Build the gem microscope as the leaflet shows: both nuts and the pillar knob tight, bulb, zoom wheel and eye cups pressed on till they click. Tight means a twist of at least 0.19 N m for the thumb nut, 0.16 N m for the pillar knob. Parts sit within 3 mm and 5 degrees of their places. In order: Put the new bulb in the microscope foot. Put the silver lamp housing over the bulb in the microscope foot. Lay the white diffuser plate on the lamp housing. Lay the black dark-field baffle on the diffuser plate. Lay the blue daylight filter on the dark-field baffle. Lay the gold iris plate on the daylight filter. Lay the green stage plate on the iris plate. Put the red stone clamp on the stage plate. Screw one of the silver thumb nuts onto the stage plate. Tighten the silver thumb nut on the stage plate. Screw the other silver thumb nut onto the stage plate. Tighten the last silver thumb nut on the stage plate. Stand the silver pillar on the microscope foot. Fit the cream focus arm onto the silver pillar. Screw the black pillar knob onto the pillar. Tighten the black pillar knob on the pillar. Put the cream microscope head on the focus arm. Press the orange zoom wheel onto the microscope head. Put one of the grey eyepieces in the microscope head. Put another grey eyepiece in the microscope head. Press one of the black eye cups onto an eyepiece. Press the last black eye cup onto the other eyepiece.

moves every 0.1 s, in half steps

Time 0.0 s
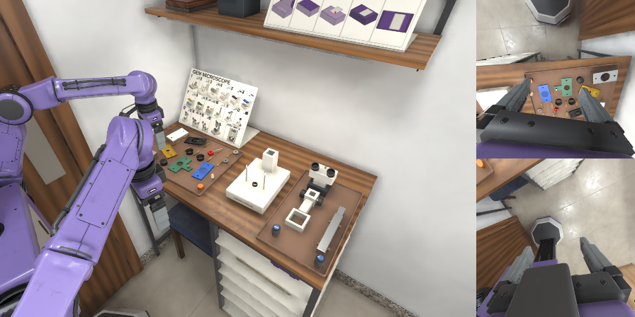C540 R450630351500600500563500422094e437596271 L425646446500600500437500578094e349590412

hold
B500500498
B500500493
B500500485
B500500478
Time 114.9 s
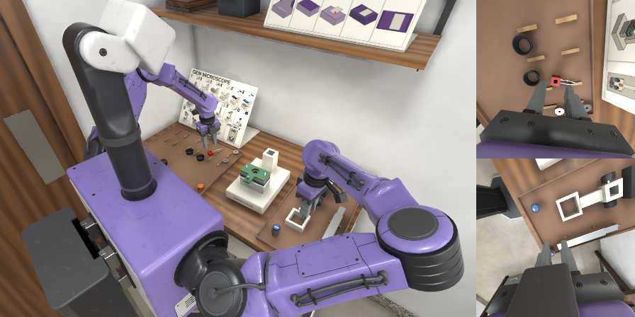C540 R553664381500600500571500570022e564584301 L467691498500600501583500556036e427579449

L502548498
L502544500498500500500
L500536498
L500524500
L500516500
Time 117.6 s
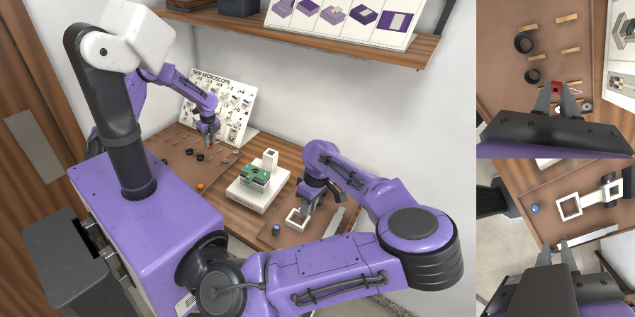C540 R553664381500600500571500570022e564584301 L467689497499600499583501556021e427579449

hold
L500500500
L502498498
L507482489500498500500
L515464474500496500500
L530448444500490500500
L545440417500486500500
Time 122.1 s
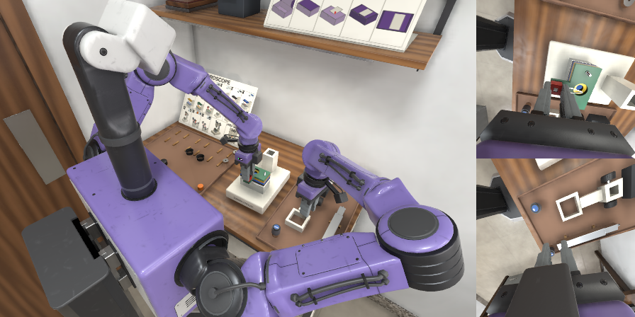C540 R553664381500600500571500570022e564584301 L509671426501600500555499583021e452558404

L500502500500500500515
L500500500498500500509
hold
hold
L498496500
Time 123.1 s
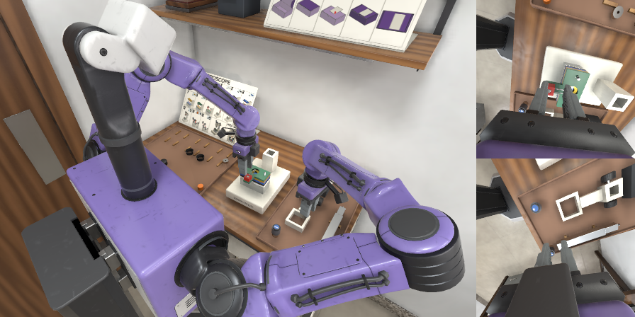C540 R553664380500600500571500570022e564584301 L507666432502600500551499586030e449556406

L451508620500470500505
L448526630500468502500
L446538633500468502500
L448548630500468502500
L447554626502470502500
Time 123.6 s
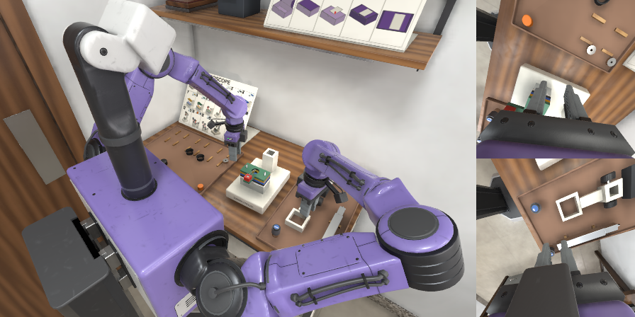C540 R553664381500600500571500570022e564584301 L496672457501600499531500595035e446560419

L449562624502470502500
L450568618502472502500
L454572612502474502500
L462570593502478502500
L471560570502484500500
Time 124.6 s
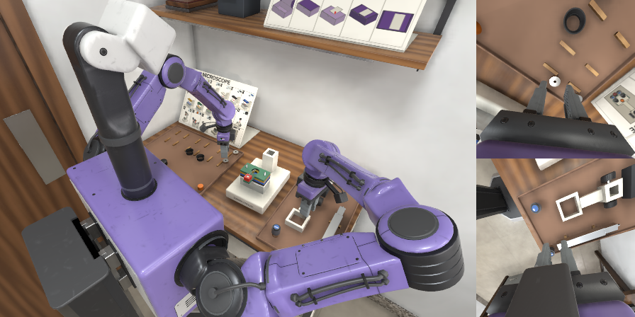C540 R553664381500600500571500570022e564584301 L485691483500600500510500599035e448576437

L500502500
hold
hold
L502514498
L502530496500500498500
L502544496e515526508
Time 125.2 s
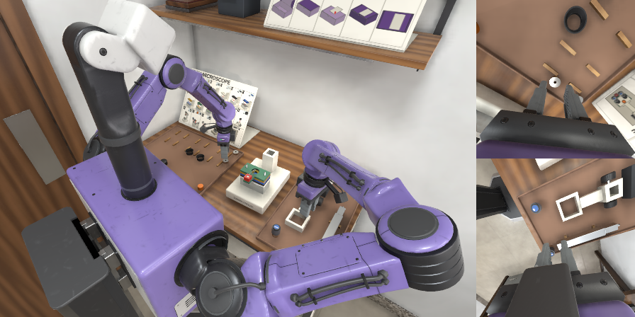C540 R553664381500600500571500570022e564584301 L486693483500600500510500599035e449577438

L500550498
L500544500
L500536500
L500524500
L500516500
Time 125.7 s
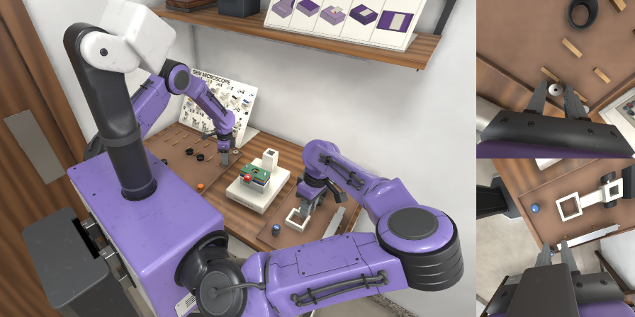C540 R553664381500600500571500570022e564584301 L486701483500600500510500599035e451582440

L500510500
hold
hold
hold
L500500498500500500482
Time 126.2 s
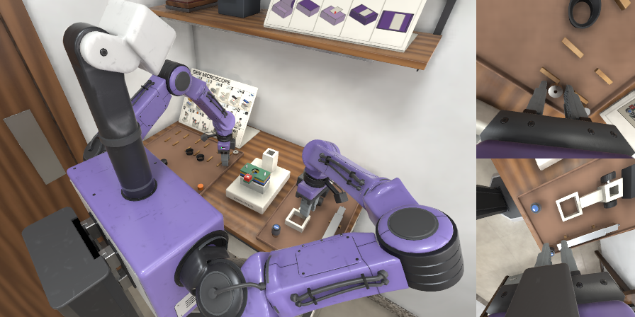C540 R553664381500600500572500570022e564584301 L486702483500600500510500599035e452583440

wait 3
L500500500500500500492
hold
L500494500
L500486500
L500470500
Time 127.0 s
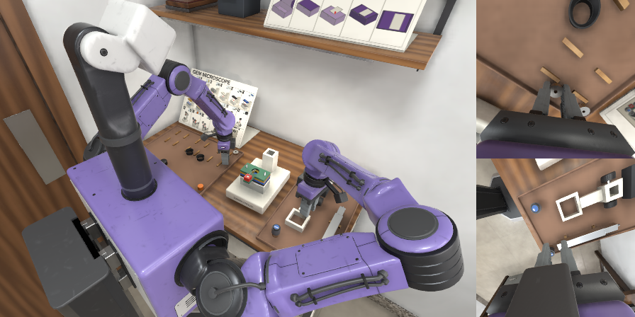C540 R553664381500600500571500570022e564584301 L486701483501600500510500599024e452582440

L498456500
L500448500
L500452500
L500462500
L500474500
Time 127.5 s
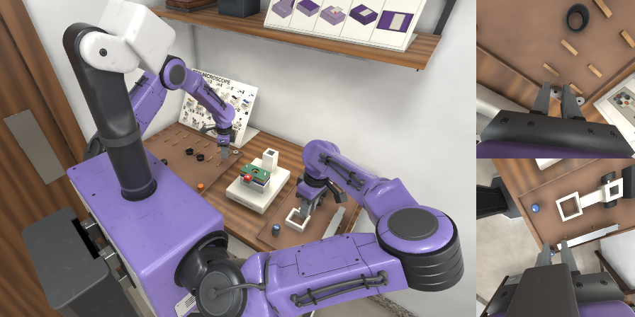C540 R553664381500600500571500570022e564584301 L486692483501600500510499599024e449577437

L500482500
hold
hold
hold
hold
L507482489500498500500
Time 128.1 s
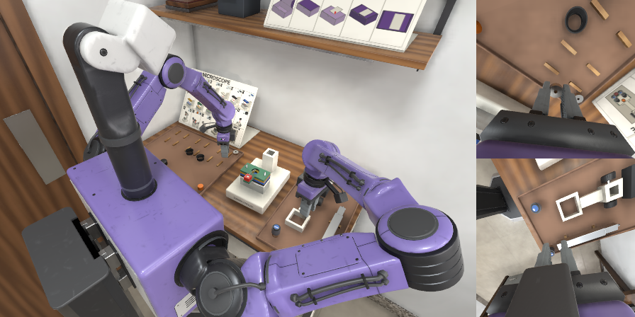C540 R553664381500600500571500570022e564584301 L486691483500600500510500599024e449576437

L514464476500494500500
L530448446500488500500
L543440419500482500500
L555438399500478500500
L559436391498476500500
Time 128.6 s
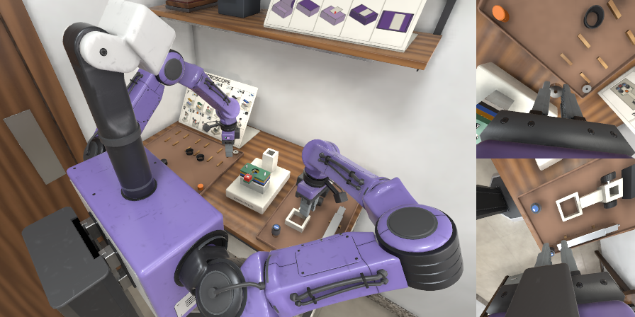C540 R553664381500600500571500570022e563584301 L492682472501600501502499600024e451568427

L560438389498476500500
L560438389498476500500
L559440393498476500500
L554446402498478500500e505474431
L545462419498482500500e501482452
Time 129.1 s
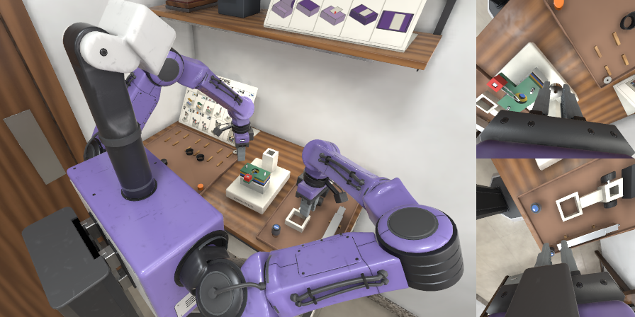C540 R553664381500600500571500570022e564584301 L504670451501600501486499599024e453561410

L534480440498486500500e497490476
L520496464e498498496
L510506483e497500508
L503508494e497502510
Le499502508
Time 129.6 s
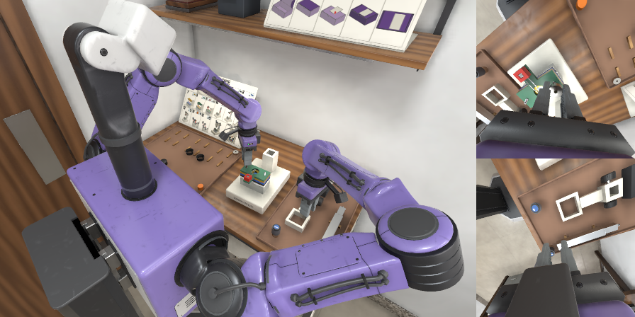C540 R553664381500600500571500570022e564584301 L508668443501600500480500598024e453560408

hold
hold
hold
L502502498502500498500
L502506496
L501508494
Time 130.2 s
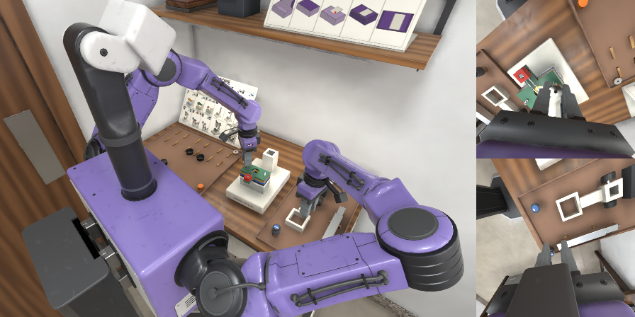C540 R553664381500600500571500570022e564584301 L509669443501600500480500598024e453560408

L500510496
L500514498
L500516500
L500516500
L500516500500506500500
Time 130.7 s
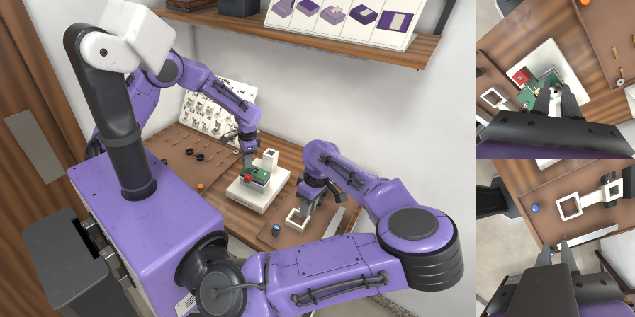C540 R553664381500600500571500570022e564584301 L509671442502600501480500598023e454561409

L500510498500542500504
L500506498502584500500
L500504498502618500500
L500504498502634500500
L500504498502640500500
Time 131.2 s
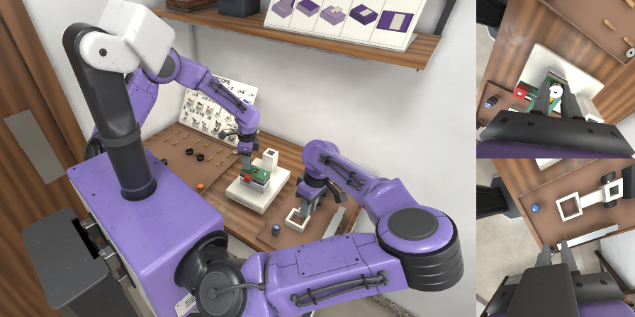C540 R553664381500600500571500570022e564584301 L509672442502600501531499595023e451561416

L500504498502642500500
L500504498502644500500
L500504498502644500500
L500504498502644500500
L500504498500642500500
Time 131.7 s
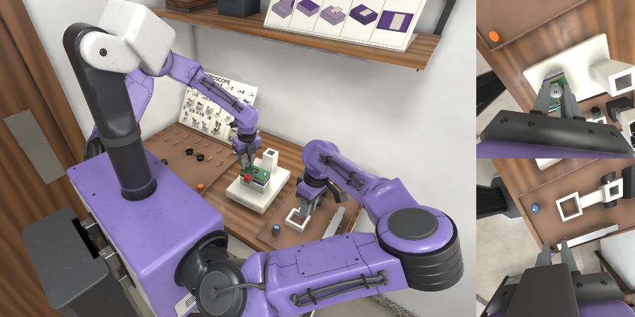C540 R553664381500600500571500570022e564584301 L509672442502600500596498528023e444564428

L500504498500642500500
L502504498500642500500
L502504498502644500500
L502504498502644500500
L502504498502644500500
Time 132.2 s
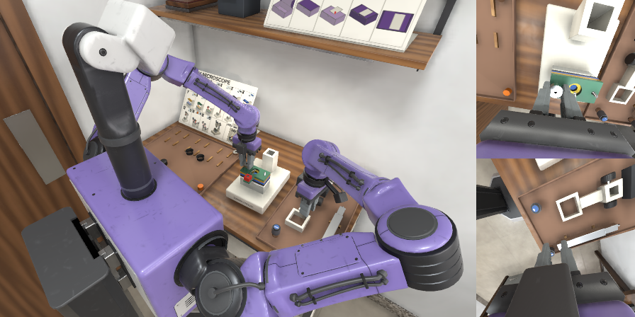C540 R553664381500600500571500570022e564584301 L509672442501600500583499444023e438572440

L502504498500642500500
L502504498500642500500
L502504498500636500500
L502504498500600500500
L502504498500558500500
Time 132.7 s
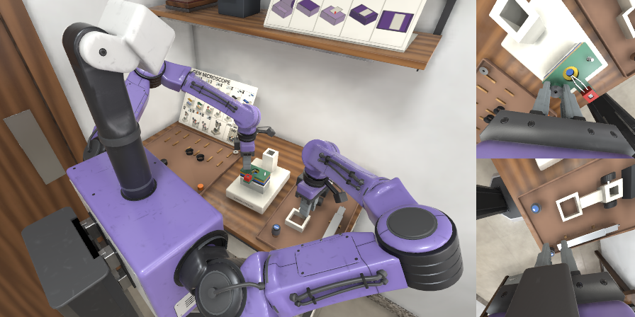C540 R553664381500600500571500570022e564584301 L508672443501600500497500400023e433580448

hold
hold
hold
hold
L502504498500458500515
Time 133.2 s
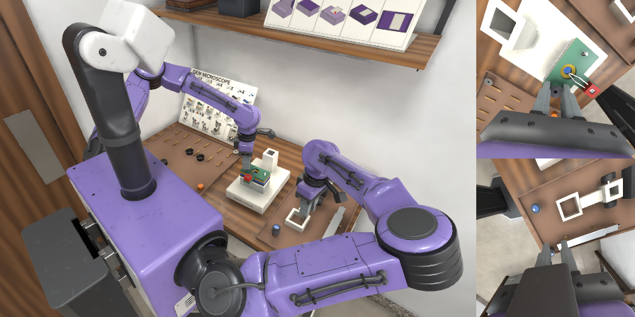C540 R553664381500600500571500570022e564584301 L508672443501600500486500401023e433581449

L502504498500412500512
L502504498498376500500
L502500500498362500500
L500500500498358498500
L498500502500356500500
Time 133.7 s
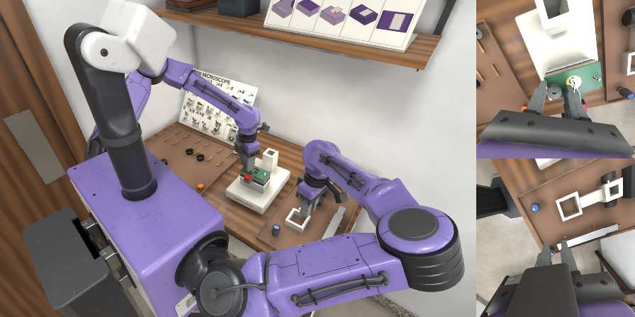C540 R554664381500600500572500570022e563584301 L509673442501600499557499418035e437574443

L498500502500356500500
L500498502500356500500
L500498500500356500500
L500500500498356500500
L500500500498356500500
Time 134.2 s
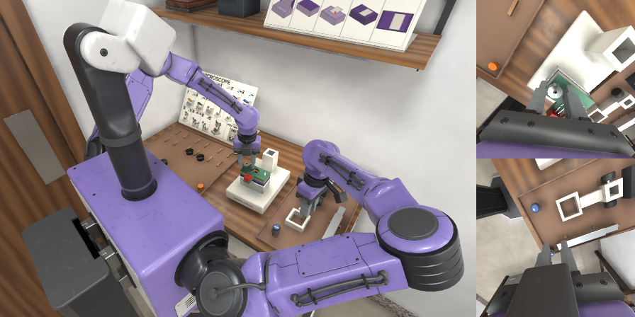C540 R553664381500600500571500570022e563584301 L509673442501600500600499502035e443566431

L500500502498356498500
L500500502500356500500
L500500502500356500500
L500500500498356500500
L500498500498356500500
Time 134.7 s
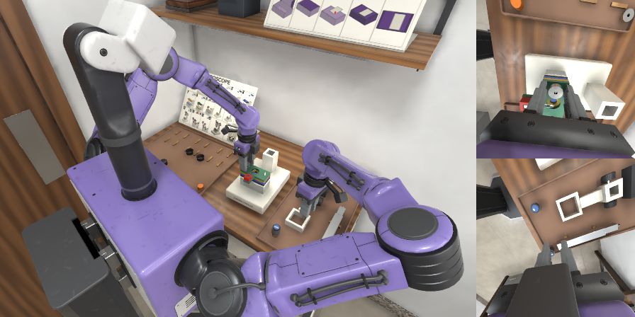C540 R553664381500600500571500570022e563584301 L509673442502600501561499579035e450562419

L500498500498356500500
L500498500498356500500
L500500500500356498500e523500455
L500500500500358498500e513500474
L500500500498358498500e507500489
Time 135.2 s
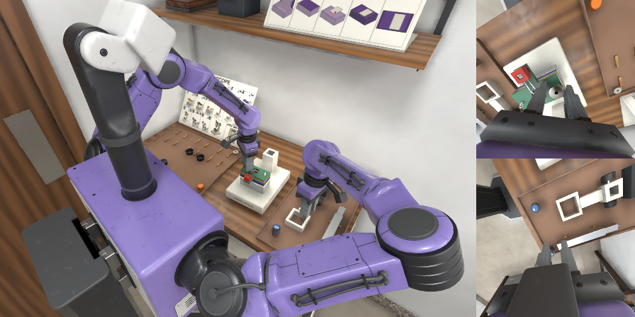C540 R553664381500600500571500570022e563584301 L509673442502600501458500591035e456562408

L498500502498356500500e504502498
L498500502498356500500e502502500
L500502500498356500500e500502502
L500500500498356500500e500500502
L500500498498356498500e500500502
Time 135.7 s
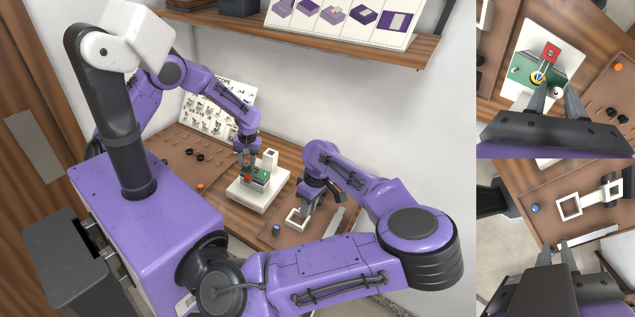C540 R553664381500600500571500570022e564584301 L509673442501600501401501516035e456562408

L500500500498356498500e500500502
L500500500498356498500e500500502
L500500500498356500500e500500502
L500500500498370500500e497500506
L500500498500442500500
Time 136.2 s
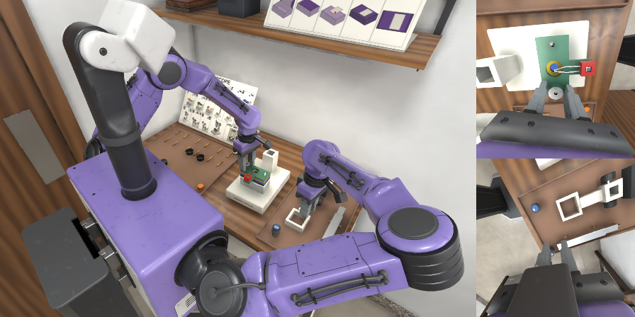C540 R553664381500600500572500570022e564584301 L509673442501600500432501427035e456562408

L500500500500528500482e478500539
L498500500502596500500
L498500500502630500500
L498500500502640500500e465506564
L500500500502644500500
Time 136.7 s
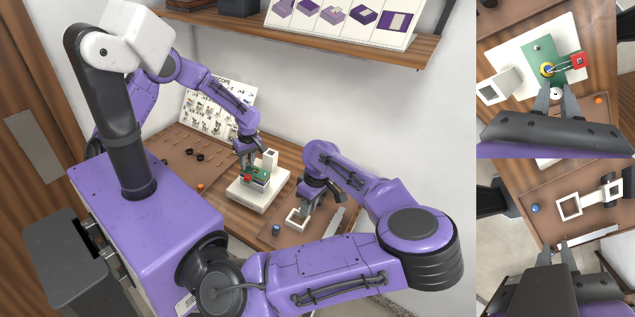C540 R553664381500600500571500570022e564584301 L509673442501600501406501467023e451562417

L500500500502644500493
L500500500502644500500
L500500500502644500500e465524566
L502500500502644500504
L502500500502644500500
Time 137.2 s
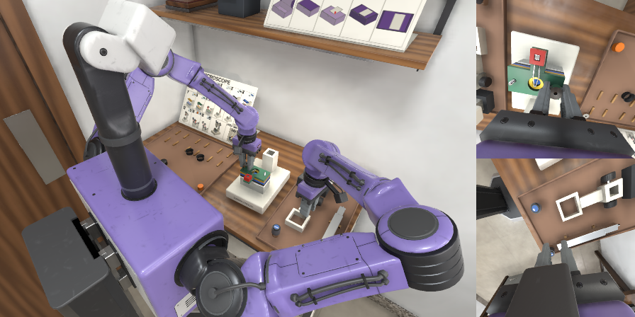C540 R553664381500600500571500570022e564584301 L509673442501600501421501561023e444565430

L502500500502644502500e467538564
L502500500502642502500
L502500500502642500500
L502500498500644500500
L502500498502644500500e471548551
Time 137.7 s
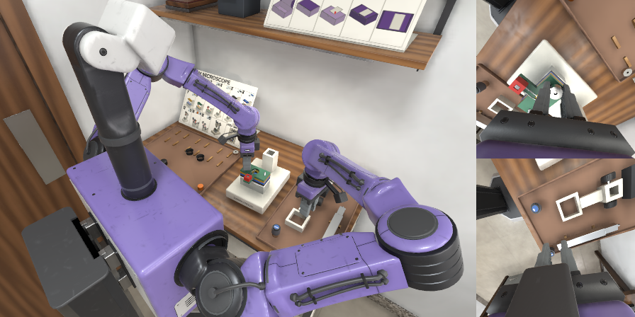C540 R553664381500600500571500570022e564584301 L508673443502600501507499600023e437573442

L502500498502644500500
L502500498502644500500
L502500498502644500500e478550541
L502500498502644500500
L502500498502644500500
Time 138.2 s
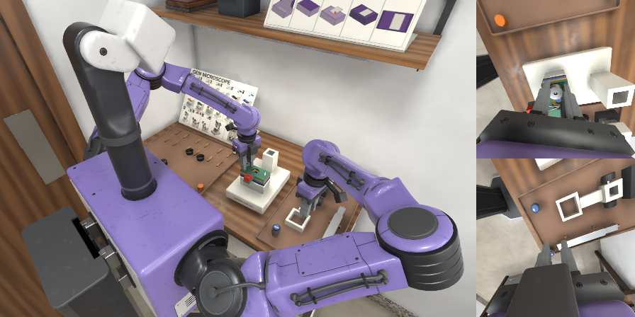C540 R553664381500600500571500570022e564584301 L509673443501600500587499549023e432583450

L502500498502644500500e483548528
L502500496502644500500
L502500496502644500500
L502498496500644500500e488546521
L502498496500644500500
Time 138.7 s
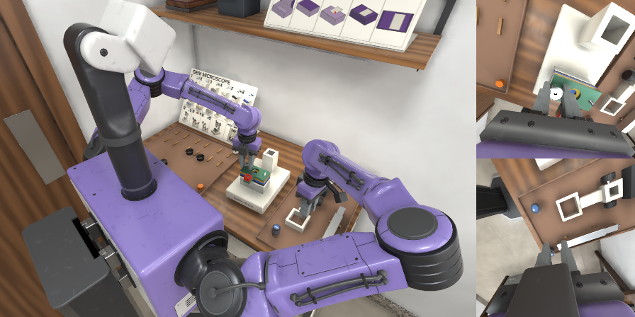C540 R553664381500600500571500570022e563584301 L509673443501600500589499454023e430591455

L502498496500644500500
L500498496502644500500e490546517
L500498498502644500500
L500498498502638500500
L500498498500600500500
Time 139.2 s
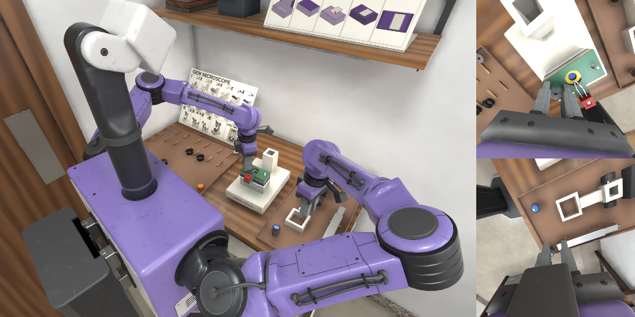C540 R553664381500600500572500570022e564584301 L509673443501600500512500401023e428600458

L500498498500558500500
hold
hold
hold
hold
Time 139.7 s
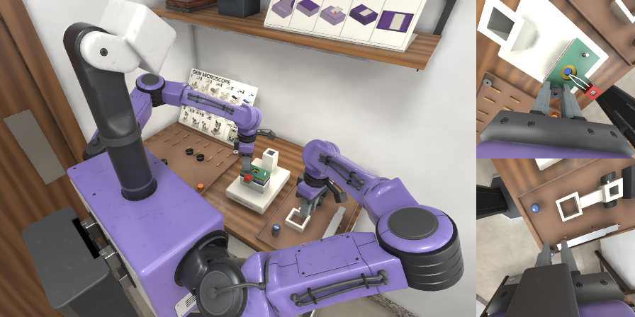C540 R553664381500600500571500570022e564584301 L509673443501600500486500401023e428602459

L500498498500454500515
L500498498500410500512e503478494
L500498498500372500500
L500500500498358500500
L500500500498352500500e507462487
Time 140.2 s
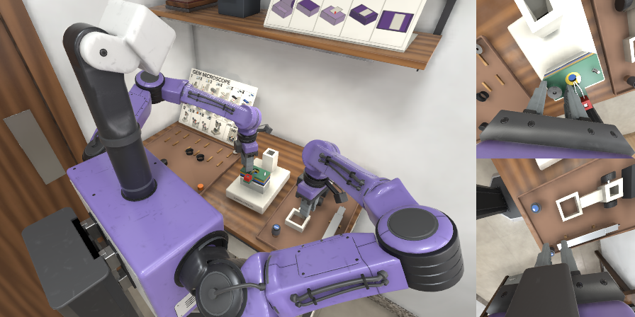C540 R553664381500600500571500570022e563584301 L509673442501600500541500409035e428597457

L500500500498350498500
L500498500498350500500
L500498500498350500500e510454479
L500498500498350500500
L500498500500350500500e513454474
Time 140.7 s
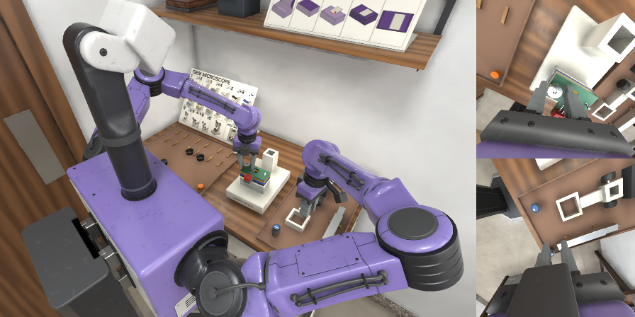C540 R553664381500600500571500570022e564584301 L509673442502600500599498488035e430589454

L500498500500350500500
L498498500498350500500
L498500502498350500500e518450466
L498500502498350500500
L500498502498350500500
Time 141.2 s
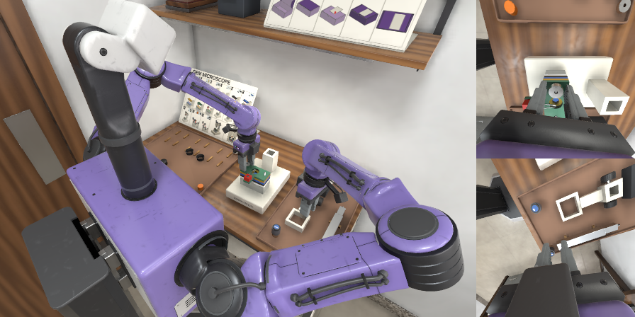C540 R553664381500600500571500570022e564584301 L509673442502600500562499579035e434579447

L500498500498350500500e525452453
L500498500498350500500
L500498500498350500500
L500498500500350500500e532458442
L500498502500350500500
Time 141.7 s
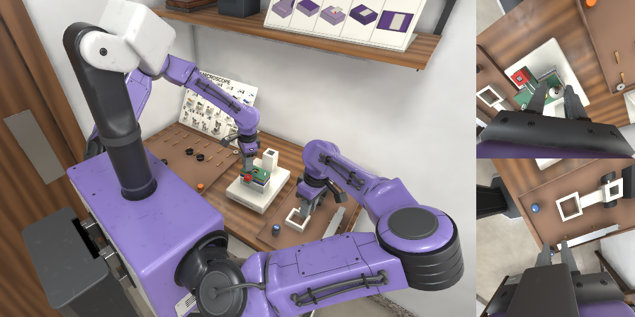C540 R553664381500600500571500570022e564584301 L509673442501600500464500593035e440569437

L500498502500350500500
L500498502498350498500
L500498500498350498500e533474436
L500498500498350498500
L498498500498350500500
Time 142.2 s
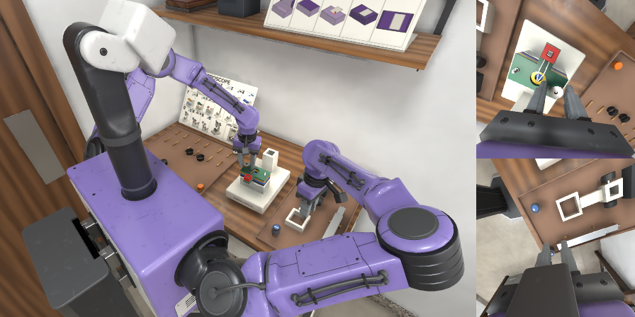C540 R553664381500600500571500570022e564584301 L509673442501600500401501517035e447563424

L498500500498350500500
L500500502498350500500e533492436
L500500500500366500500
L500498502500440500500
L500498500502526500482
